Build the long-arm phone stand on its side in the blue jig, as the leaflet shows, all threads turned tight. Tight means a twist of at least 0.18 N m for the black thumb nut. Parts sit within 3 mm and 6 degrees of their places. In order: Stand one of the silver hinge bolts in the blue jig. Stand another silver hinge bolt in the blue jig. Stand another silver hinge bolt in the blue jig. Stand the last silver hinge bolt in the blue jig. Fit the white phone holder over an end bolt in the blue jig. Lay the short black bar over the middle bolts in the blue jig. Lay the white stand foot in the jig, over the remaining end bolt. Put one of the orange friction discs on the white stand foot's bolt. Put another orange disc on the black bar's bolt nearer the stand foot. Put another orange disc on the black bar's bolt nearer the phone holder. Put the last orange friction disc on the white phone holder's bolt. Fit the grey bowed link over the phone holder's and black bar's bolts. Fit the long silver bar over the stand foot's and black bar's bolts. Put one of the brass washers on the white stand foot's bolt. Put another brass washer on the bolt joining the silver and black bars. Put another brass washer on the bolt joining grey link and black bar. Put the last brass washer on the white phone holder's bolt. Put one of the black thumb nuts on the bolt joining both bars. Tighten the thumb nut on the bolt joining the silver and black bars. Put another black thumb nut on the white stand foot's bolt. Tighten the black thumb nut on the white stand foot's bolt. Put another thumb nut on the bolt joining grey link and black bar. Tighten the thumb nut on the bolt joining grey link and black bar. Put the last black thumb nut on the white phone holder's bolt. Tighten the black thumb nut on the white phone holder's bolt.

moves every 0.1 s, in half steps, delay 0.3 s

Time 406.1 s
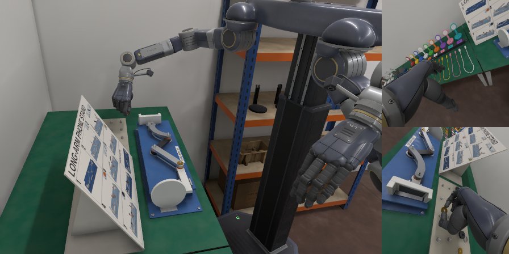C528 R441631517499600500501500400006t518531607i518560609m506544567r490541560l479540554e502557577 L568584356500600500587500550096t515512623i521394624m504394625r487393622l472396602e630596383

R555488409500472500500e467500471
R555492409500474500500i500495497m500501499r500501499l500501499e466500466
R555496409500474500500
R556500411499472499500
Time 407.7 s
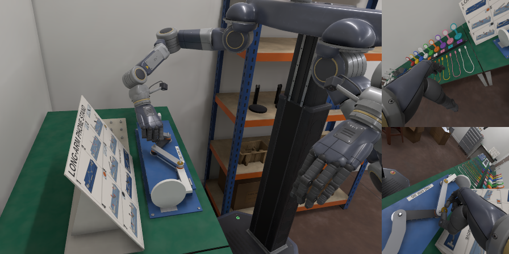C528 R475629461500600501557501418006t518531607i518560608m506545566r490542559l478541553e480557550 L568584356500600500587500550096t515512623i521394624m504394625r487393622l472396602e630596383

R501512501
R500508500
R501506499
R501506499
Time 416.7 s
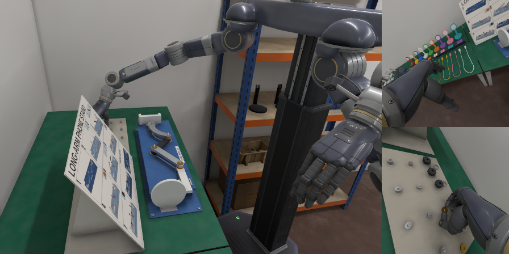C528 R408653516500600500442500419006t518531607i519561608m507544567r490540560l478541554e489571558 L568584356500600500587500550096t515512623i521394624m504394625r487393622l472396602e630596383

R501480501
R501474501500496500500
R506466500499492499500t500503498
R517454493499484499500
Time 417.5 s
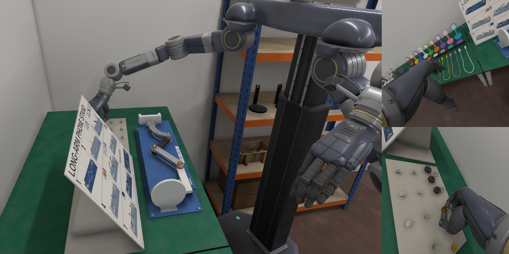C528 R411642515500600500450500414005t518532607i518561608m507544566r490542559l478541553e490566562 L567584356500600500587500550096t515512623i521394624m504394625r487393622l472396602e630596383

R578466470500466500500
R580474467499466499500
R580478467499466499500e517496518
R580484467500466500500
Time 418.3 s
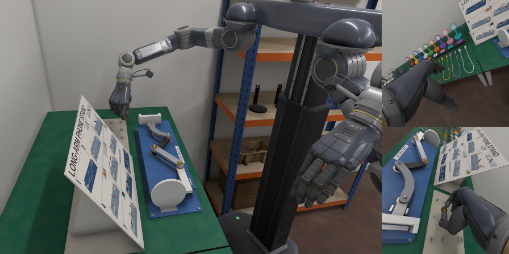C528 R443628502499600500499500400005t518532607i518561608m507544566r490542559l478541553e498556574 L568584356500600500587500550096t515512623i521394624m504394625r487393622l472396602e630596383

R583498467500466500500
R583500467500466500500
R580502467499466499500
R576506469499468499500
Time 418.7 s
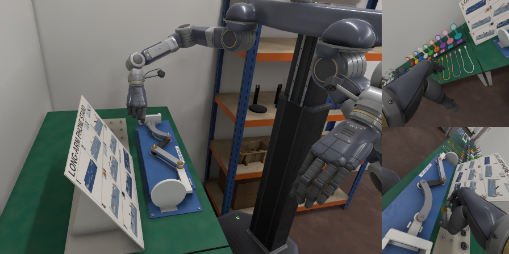C528 R461626494500600500525500403005t518532607i518561608m507544566r490542559l478541553e499555575 L568584356500600500587500550096t515512623i521394624m504394625r487393622l472396602e630596383

R572508471500472500500e488510486
R558508477500478500500
R540508485500484500500
R522504493500490500500
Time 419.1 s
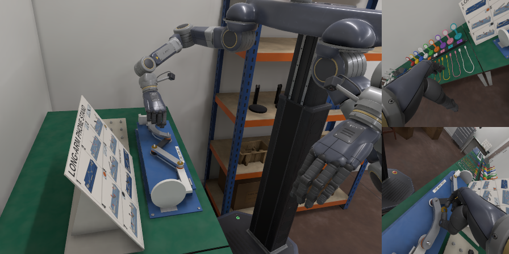C528 R478627487500600500548500412005t518532607i518561608m507544566r490542559l478541553e497555574 L568584356500600500587500550096t515512623i521394624m504394625r487393622l472396602e630596383

hold
R501500501
hold
hold
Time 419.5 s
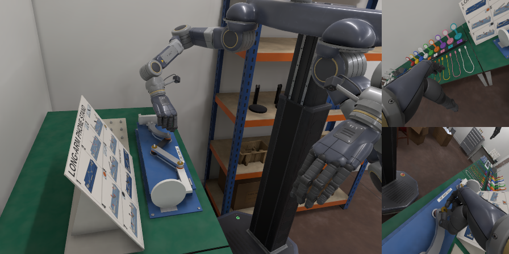C528 R486629484499600500557501418005t518532607i518561608m507544566r490542559l478541553e495556572 L568584355500600500587500550096t515512623i521394624m504394625r487393622l472396602e630596383

hold
Rt499502499i501496497
R500500503
hold
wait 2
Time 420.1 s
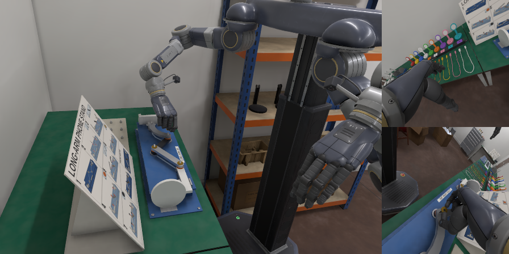C528 R486629484500600500557500418006t517532607i518560608m507544566r490542559l478541553e495556572 L568584355500600500587500550096t515512623i521394624m504394625r487393622l472396602e630596383

R501506501
R502514504
R501512501
R501508499
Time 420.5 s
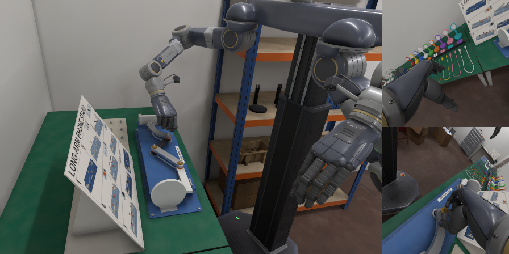C528 R485630485500600500557500418006t517531607i518560607m507544566r490542559l478541553e496556572 L568584355500600500587500550096t515512623i521394624m504394625r487393622l472396602e630596383

R500506497
R500506497
R501506499
R501504501
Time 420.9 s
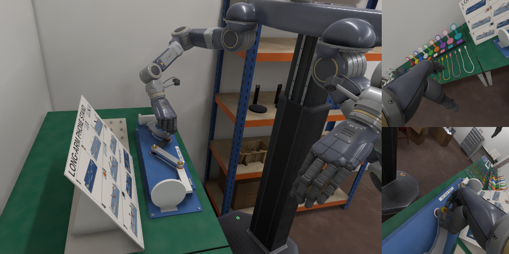C528 R485632484500600500557500418006t517531607i518560607m507544566r490542559l478541553e495557572 L568584356500600500587500550096t515512623i521394624m504394625r487393622l472396602e630596383

R501502501
hold
hold
R501506501
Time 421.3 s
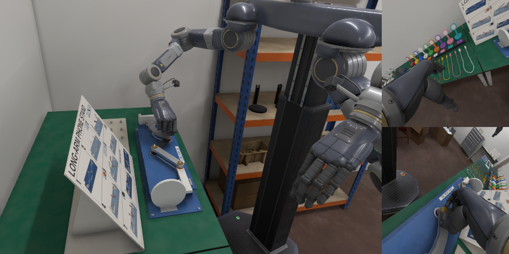C528 R485633484500600500557500418006t517531607i518560607m507544566r490542559l478541553e495558571 L568584355500600500587500550096t515512623i521394624m504394625r487393622l472396602e630596383

R501510501i501497499
R501508501t500501500i500499500
Rt500499500i500501500
Rt500497500i499502500
Rt500496500i499504500
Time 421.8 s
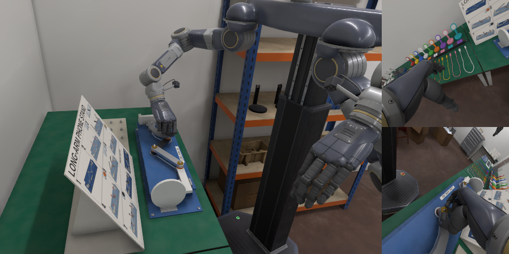C528 R485635484500600500557500418006t517531607i518560607m507544566r490542559l478541553e495559571 L568584355500600500587500550096t515512623i521394624m504394625r487393622l472396602e630596383

Rt500495500i499507500m500500503r500500502l500499502
Rm500500505r500500503l501498503
Rt500498499m500500506r500500504
Rr500500503l501499503
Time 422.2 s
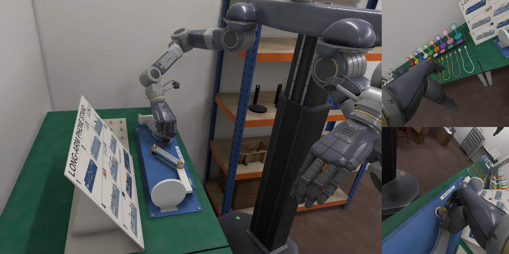C528 R485635484500600500557500418010t517528607i518563608m507544566r490542559l478541553e495559571 L568584355500600500587500550096t515512623i521394624m504394625r487393622l472396602e630596383

Rm500500503
Rr500500502
Rr500500502l500500502
hold
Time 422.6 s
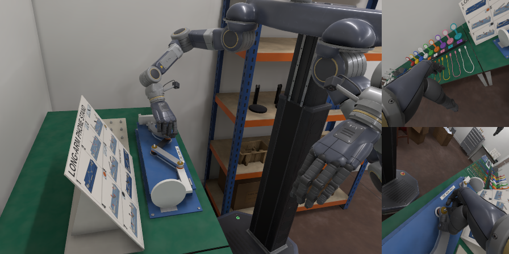C528 R485635484500600500557500418015t517525606i517568607m507543573r490541563l479539558e495559571 L568584355500600500587500550096t515512623i521394624m504394625r487393622l472396602e630596383

R501496501500502500500r500499501
R497480503500506500500r500499501
R489464509500510500500
R467464524500522500500
R444470541500536500500
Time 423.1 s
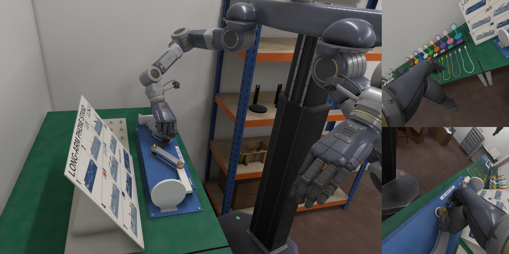C528 R485634484500600500556500417015t517525606i517568607m507543574r490541565l478539560e495559571 L568584355500600500587500550096t515512623i521394624m504394625r487393622l472396602e630596383

R426478552500544500500
R415484558500548500500e533496527
R414490560500548500500
R414496560500548500500
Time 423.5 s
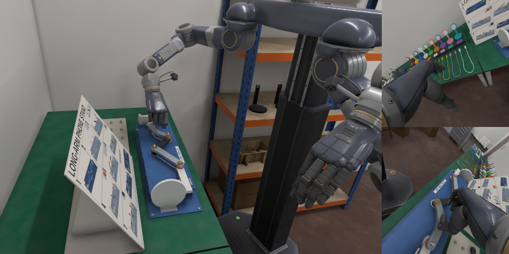C528 R473626492500600500533500406015t517525606i517568607m507543574r490540566l478539560e501553577 L568584356500600500587500550096t515512623i521394624m504394625r487393622l472396602e630596383

R414500560500548500500
R417504560501548501500
R415506558501548501500
R415510558500548500500
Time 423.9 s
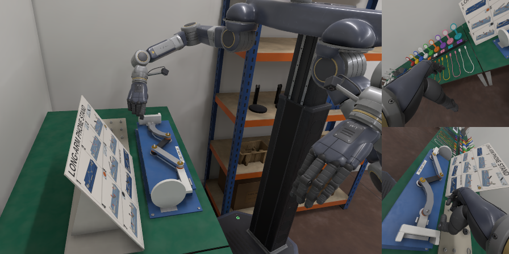C528 R454625505501600500497500400015t517525606i517568607m507543574r490540566l478539560e506553581 L568584356500600500587500550096t515512623i521394624m504394625r487393622l472396602e630596383

R415514558499548501500
R417516560500548503500
R418520558501548501500
R418526555501548501500
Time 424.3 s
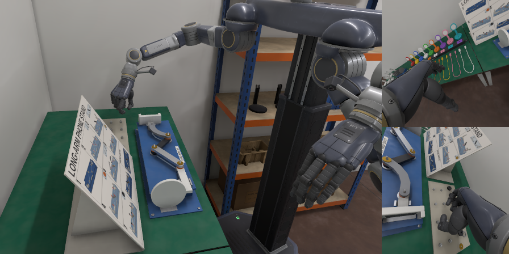C528 R434628518501600500460500408015t517525606i517568607m507543574r490540566l478539560e505554580 L568584356500600500587500550096t515512623i521394624m504394625r487393622l472396602e630596383

R419532554501548501500
R424538552501548501500
R433542548501544501500
R444544538501540501500
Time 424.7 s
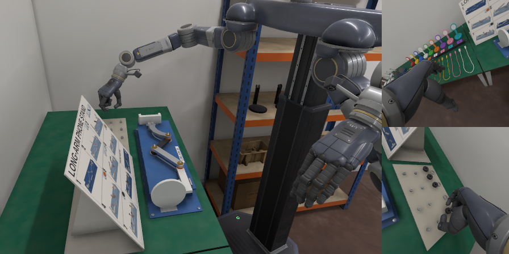C528 R417633530501600500433500426015t517525606i517568607m507543574r490540566l478539560e501555578 L568584356500600500587500550096t515512623i521394624m504394625r487393622l472396602e630596383

R460540526501530501500
R477534517501520501500
R490520508501512501500
R499506501
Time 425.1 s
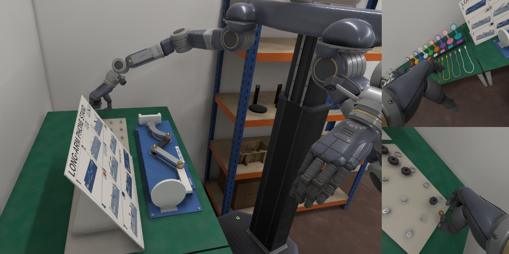C528 R402643540501600500411500454015t517525606i517568607m507543574r490540566l478539560e493560568 L567584356500600500587500550096t515512623i521394624m504394625r487393622l472396602e630596383

hold
hold
hold
hold
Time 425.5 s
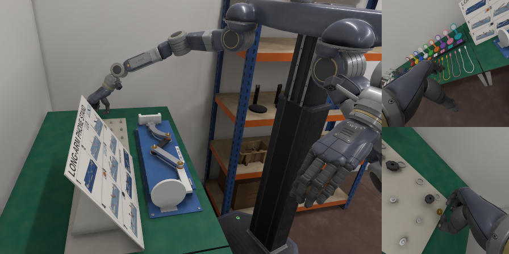C528 R400646541500600500409500458015t517525606i517568607m507543574r490540566l478539560e492562567 L568584356500600500587500550096t515512623i521394624m504394625r487393622l472396602e630596383

R501496499
R503496497
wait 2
R501498501
R501500501
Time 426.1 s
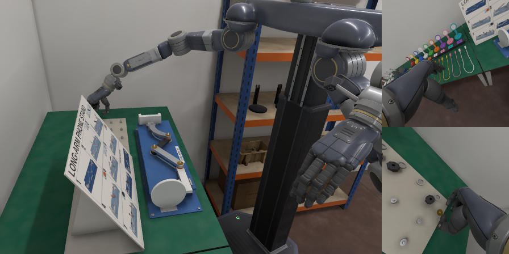C528 R401646541500600500409500458015t517525606i517568607m507543574r490540566l478539560e492561567 L567584356500600500587500550096t515512623i521394624m504394625r487393622l472396602e630596383

R501510501
R501522501
R501524501
R503522503
R503516500
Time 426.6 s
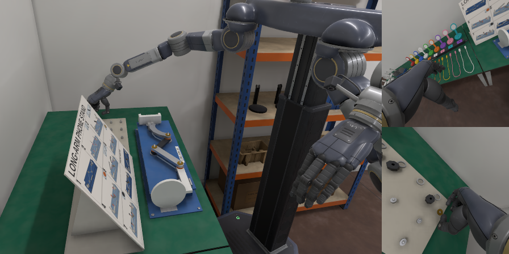C528 R400647541500600500409500458015t517525606i517568607m507543574r490540566l478539560e492564566 L568584356500600500587500550096t515512623i521394624m504394625r487393622l472396602e630596383

R503512500499500501500
R503506500
R501502501
hold
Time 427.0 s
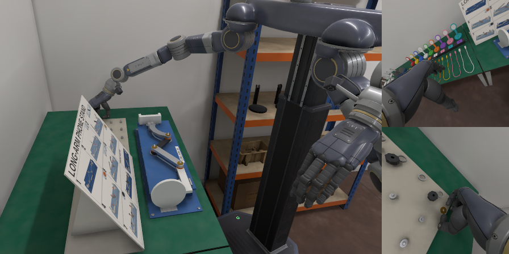C528 R400652541500600500409500458015t517525606i517568607m507543574r490540566l478539560e492566564 L567584356500600500587500550096t515512623i521394624m504394625r487393622l472396602e630596383

hold
Rt500504500i500497501
Rt500505500i500496501
Ri500496500
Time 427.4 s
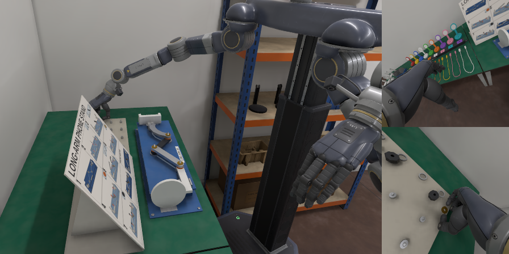C528 R400653541500600500409500458015t517525606i517568607m507543574r490540566l478539560e492568564 L568584356500600500587500550096t515512623i521394624m504394625r487393622l472396602e630596383

Rt500503500i500495500
Ri500495500
R503500500t500502500i500496500
Rt500502500i500496500
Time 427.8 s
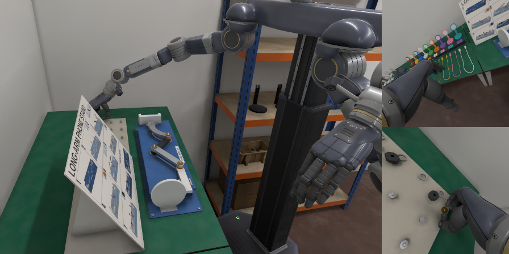C528 R400653541500600500409500458008t517530606i518563607m507543574r490540566l478539560e492568564 L568584356500600500587500550096t515512623i521394624m504394625r487393622l472396602e630596383

Rt500499500i500499500
Rt501501499i501497499m500500498r500500498l501501498
Rm500500497r500500497
Rt500503499i500497499m500500497l501500497
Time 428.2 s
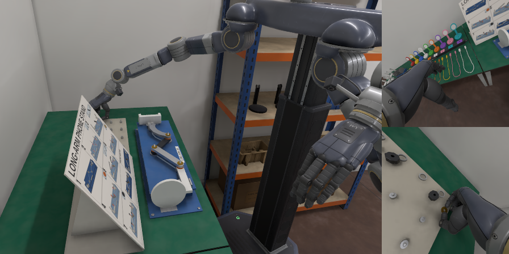C528 R400653541500600500409499458006t517531607i518561608m507543574r490540566l478539560e492568564 L568584356500600500587500550096t515512623i521394624m504394625r487393622l472396602e630596383

Rm500500497r500500497l500500498
Rm500500497r500500497l500500498
Rm500500497l500500498
hold
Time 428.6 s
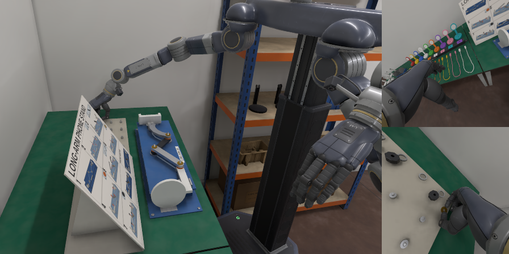C528 R401653541500600500409500458006t518531607i518560608m507544571r490540563l479539557e492568564 L568584356500600500587500550096t515512623i521394624m504394625r487393622l472396602e630596383

Rm500501498r500501498l500501498
R500496500
R501490499
R501484499
R501480501
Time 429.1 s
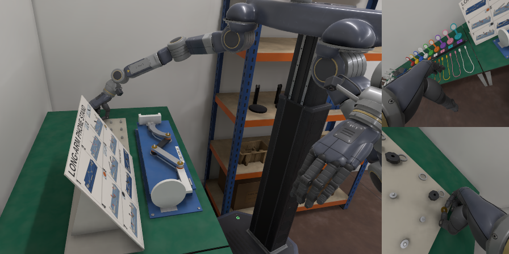C528 R401653541500600500409500458006t518532607i518560608m507544567r490541560l478540554e492567564 L568584356500600500587500550096t515512623i521394624m504394625r487393622l472396602e630596383

R503472500500492500500
R506464500500482500500
R517450493500464500500
R532440486500448500500
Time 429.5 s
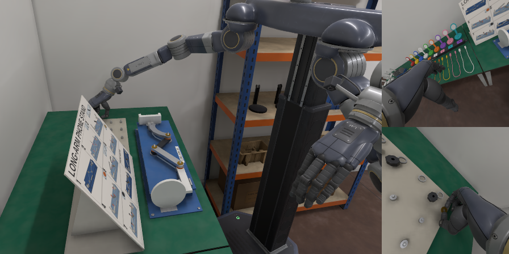C528 R400650541500600500409500458006t518532607i518561608m507545567r490541559l478540554e492565565 L567584356500600500587500550096t515512623i521394624m504394625r487393622l472396602e630596383

R554438473500432500500
R573442461500422500500
R585452453499418499500
R592462451499418499500
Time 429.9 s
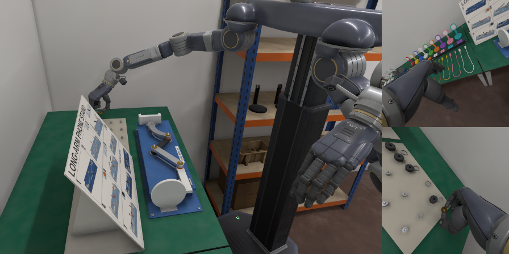C528 R405638539500600500427500431006t518532607i518561608m507545567r490541559l478540554e495561570 L567584356500600500587500550096t515512623i521394624m504394625r487393622l472396602e630596383

R595474451499418499500
R596482449500416497500e496498496
R596486449501416499500
R598492448500416500500
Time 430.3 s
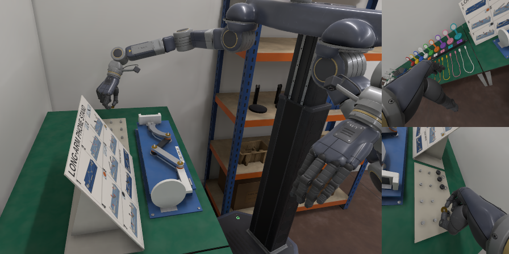C528 R424629528499600500481500402006t518532607i518561608m507545567r490541559l478540554e498558573 L568584356500600500587500550096t515512623i521394624m504394625r487393622l472396602e630596383

R598498448500416497500
R598502448500418497500
R589504451501424499500
R578508457501434499500
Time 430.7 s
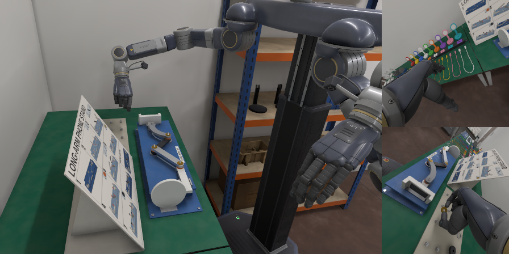C528 R445626517499600500544501410006t518532607i518561608m507545567r490541559l478540554e496557572 L567584356500600500587500550096t515512623i521394624m504394625r487393622l472396602e630596383

R559510470499450499500
R543510479499464499500
R523506489500480500500
hold
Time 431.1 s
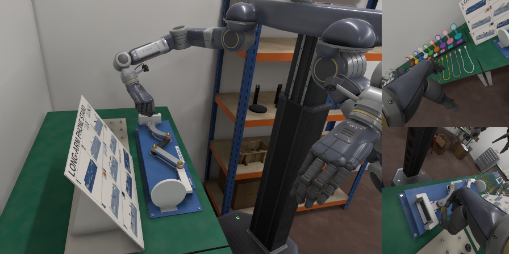C528 R462627508499600500582501442006t518532607i518561608m507545567r490541559l478540554e492556569 L568584356500600500587500550096t515512623i521394624m504394625r487393622l472396602e630596383

R501500501
hold
hold
hold
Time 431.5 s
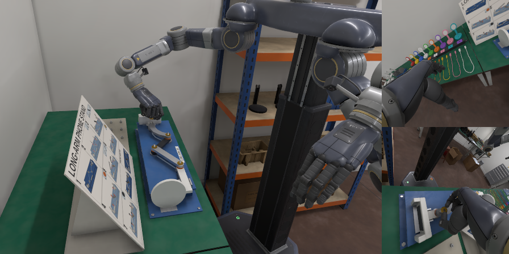C528 R467629505499600500591501458006t518532607i518561608m507545567r490541559l478540554e491556566 L568584356500600500587500550096t515512623i521394624m504394625r487393622l472396602e630596383

Ri501496498r500501500
R501500501
hold
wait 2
R501506501
